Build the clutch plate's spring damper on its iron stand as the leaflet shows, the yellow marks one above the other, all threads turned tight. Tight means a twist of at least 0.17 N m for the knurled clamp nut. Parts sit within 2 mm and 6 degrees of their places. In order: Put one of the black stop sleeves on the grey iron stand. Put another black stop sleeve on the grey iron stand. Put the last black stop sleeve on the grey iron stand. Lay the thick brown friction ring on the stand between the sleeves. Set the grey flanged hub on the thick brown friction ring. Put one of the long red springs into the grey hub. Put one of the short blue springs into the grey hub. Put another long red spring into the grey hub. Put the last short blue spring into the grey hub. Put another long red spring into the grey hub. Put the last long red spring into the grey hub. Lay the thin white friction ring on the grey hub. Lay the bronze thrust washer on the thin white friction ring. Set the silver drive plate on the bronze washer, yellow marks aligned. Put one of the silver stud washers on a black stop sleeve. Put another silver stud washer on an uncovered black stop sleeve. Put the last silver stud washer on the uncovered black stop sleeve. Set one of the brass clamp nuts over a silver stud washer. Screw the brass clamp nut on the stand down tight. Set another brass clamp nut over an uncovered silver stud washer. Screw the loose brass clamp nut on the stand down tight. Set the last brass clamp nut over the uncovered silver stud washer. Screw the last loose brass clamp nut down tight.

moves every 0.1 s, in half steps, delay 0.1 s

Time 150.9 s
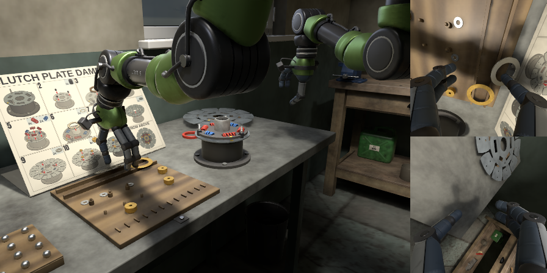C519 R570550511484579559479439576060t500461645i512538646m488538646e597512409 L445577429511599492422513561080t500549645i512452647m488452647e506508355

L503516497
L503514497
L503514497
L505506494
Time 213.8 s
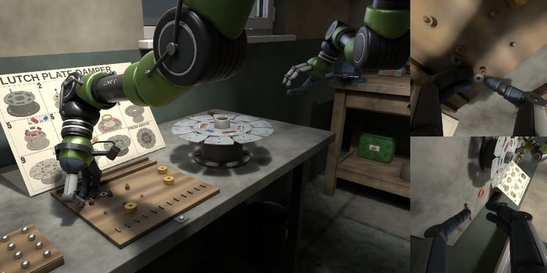C519 R573547522417552482461421453026t500477646i512521647m488521647e603511438 L435587396500600500497500400016t500517629i512485631m488484631e499505362

Lt500495500i500505500m500505500
Lt500496500i500505500m500505500
Lt500496501i500505500m500505500
Lt500496501i500501500m500500499
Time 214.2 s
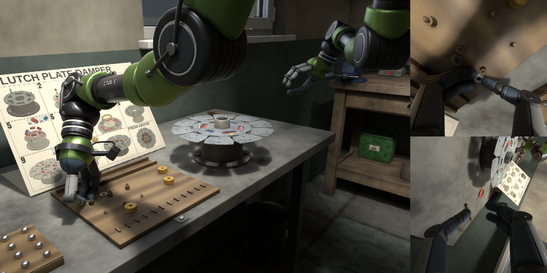C519 R573547522417552482461421453026t500477646i512521647m488521647e603511438 L435587396500600500497500400006t500512629i512490631m488490631e499505362

Lt500496500i500500499m500500499
Lt500499500i500502499m500502499
L502502497t500499498i500504498m500505498
Lt500498498i500505498
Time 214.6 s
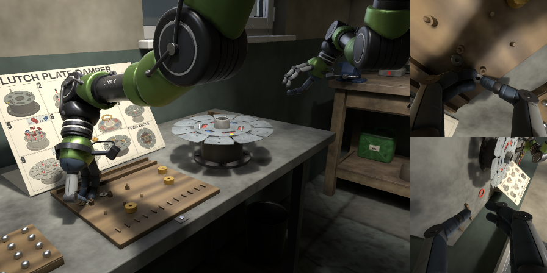C519 R573547522417552482461421453026t500477646i512521647m488521647e603511438 L435587396500600500497500400005t500511629i512490631m488489631e499505362

hold
hold
L501492496
L502482497500502500500
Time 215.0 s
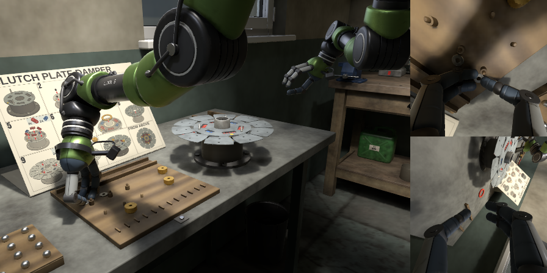C519 R573547522417552482461421453026t500477646i512521647m488521647e603511438 L435587397500600500497500400005t500512629i512491631m488490631e500505362

L509460502502508501500
L520444511502516501500
L550438530500530500500
L581444549500544500500
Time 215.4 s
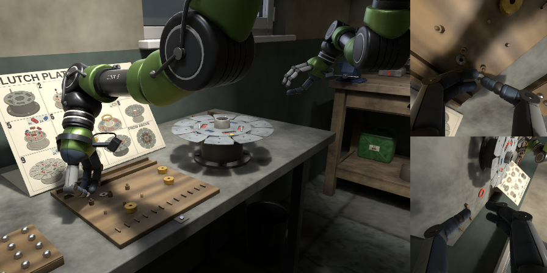C519 R573547522417552482461421453026t500477646i512521647m488521647e603511438 L437581397500600500492500400004t500512629i512491631m488490631e502506360

L607450565500554500500
R501500498 L617454571500560500500
L621456573500562500500
L621458573501562498500
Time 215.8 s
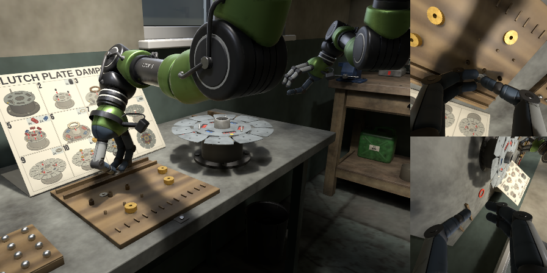C519 R573547522417552482461421454026t500477646i512521647m488521647e603511438 L453573408499600500463500407004t500512629i512491631m488490631e512509357

L621458573501562498500
L621456573501562498500
L622456572501562498500
L621456573501562498500
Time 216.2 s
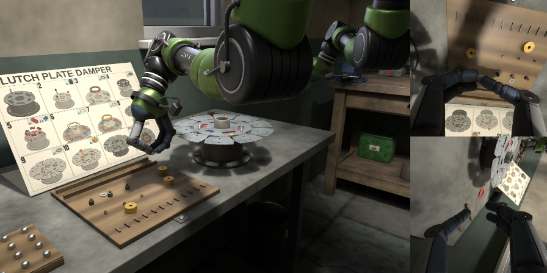C519 R573547522417552482461421453026t500477646i512521647m488521647e603511438 L472566420499600500434500425004t500512629i512491631m488490631e519511354

L621458573501562498500
L621460573500562500500
L621464573500562500500
L622468575501562498500
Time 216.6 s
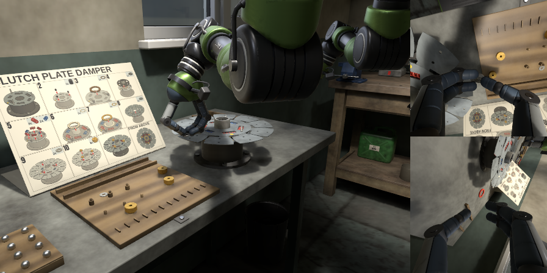C519 R573547522417552482461421454026t500477646i512521647m488521647e603511438 L491559432499600500413499451004t500512629i512491631m488490631e523511355

L624476576501562498500
L625486574501560498500
L622496575501560498500
L617504571501558498500
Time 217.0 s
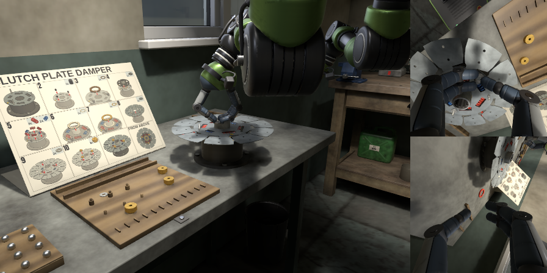C519 R573547522417552482461421453026t500477646i512521647m488521647e603511438 L511556444499600500401499483004t500512629i512491631m488490631e527510360

L592516555501548498500
L564524536500534500500
L533522516
L513516506501508498500
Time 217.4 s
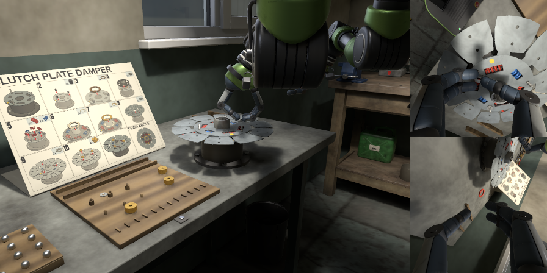C519 R573547522417552482461421454026t500477646i512521647m488521647e603511438 L525558454499600500400499509004t500512629i512491631m488490631e530508366

L503508500
hold
hold
L500500497500500500500
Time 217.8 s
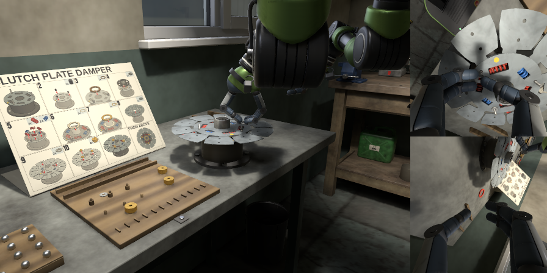C519 R573547522417552482461421453026t500477646i512521647m488521647e603511438 L526560454500600500401500511004t500512629i512491631m488490631e531508366

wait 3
L498498496
L495500493
L495504493
L495508493
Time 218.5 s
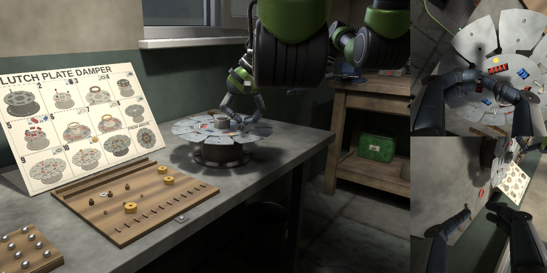C519 R573547522417552482461421453026t500477646i512521647m488521647e603511438 L525560454500600500401500511004t500512629i512491631m488490631e531508366

L498510496
L500512497
L500512497
L500514497
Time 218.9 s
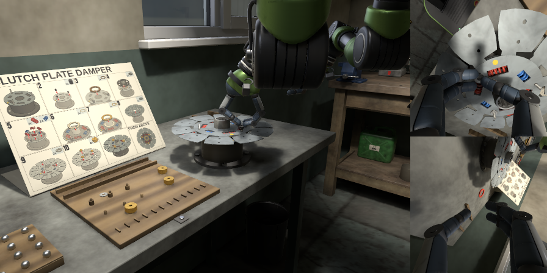C519 R573547522417552482461421453026t500477646i512521647m488521647e603511438 L525562454500600500401500511004t500512629i512491631m488491631e531508366

L500514497i500501499m500502499
L500514497m500501500
L500510497
hold
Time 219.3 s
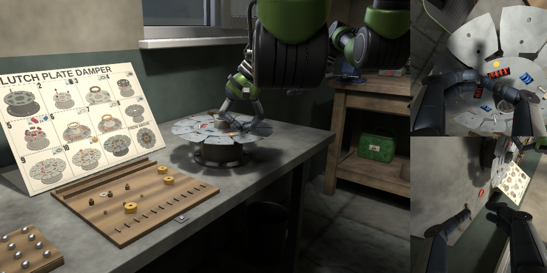C519 R573547522417552482461421454026t500477646i512521647m488521647e603511438 L525564454500600500401500511003t500512629i512492630m488491630e531508366

hold
Li500501500m500502499
Lt500496498
hold
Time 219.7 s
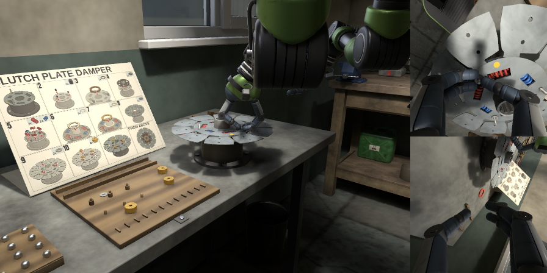C519 R573547522417552482461421453026t500477646i512521647m488521647e603511438 L525565454500600500401500511003t500512629i512492631m488491630e531508366

Lt500497498
Lt500499500m500501500
Lt500501500i500499500m500499500
Lt500503500i500498500m500498500
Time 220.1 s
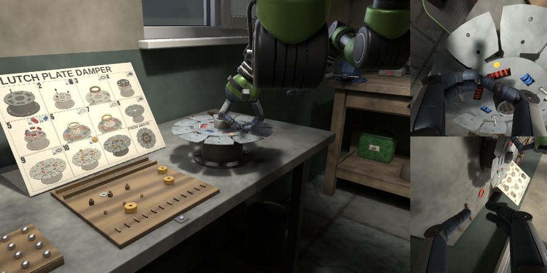C519 R573547522417552482461421454026t500477646i512521647m488521647e603511438 L525565454500600500401500511003t500512629i512492631m488491630e531508366

Lt500504500i500496500m500496500
Lt500505500i500495500m500495500
Lt500509500i500488500m500489500
Lt500507500i500490500
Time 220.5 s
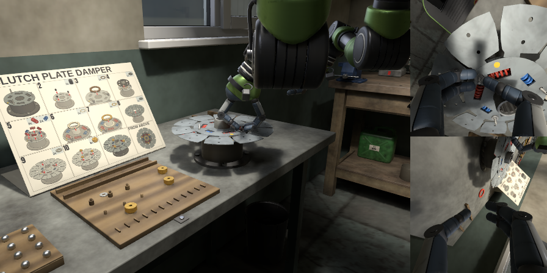C519 R573547522417552482461421454026t500477646i512521647m488521647e603511438 L525565454500600500401500511012t500516629i512488631m488487630e531508366

hold
hold
L500494497
L500472497
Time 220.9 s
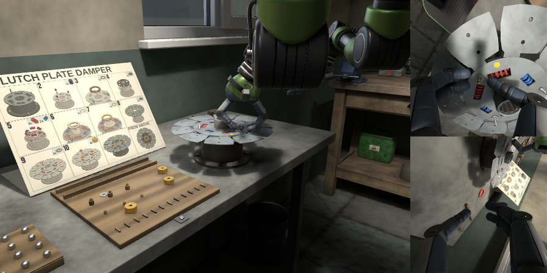C519 R573547522417552482461421454026t500477646i512521647m488521647e603511438 L525565454500600500401500511026t500522629i512479631m488479630e531508366

L495452493500498500500
L469446478500482500500
L434456458500462500500
L402474440500444500500
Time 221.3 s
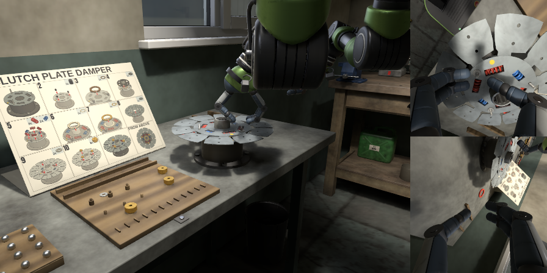C519 R573547522417552482461421454026t500477646i512521647m488521647e603511438 L523559452500600500400500507027t500522629i512479631m488479630e530508365

L384488428500436500500
L376502424500432500500
L375512423500430500500
L375524423499430502500
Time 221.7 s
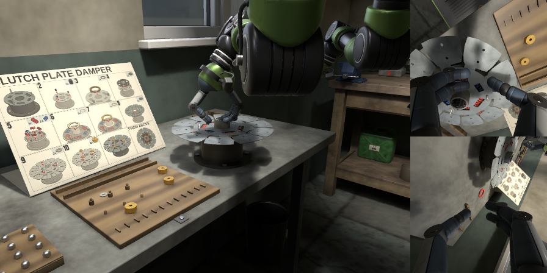C519 R573547522417552482461421453026t500477646i512521647m488521647e603511438 L505557442501600501404501472027t500522629i512479631m488479630e526510361

L378534423500430500500
L379540424502430497500
L379542424507430491500
L379542424514430486500
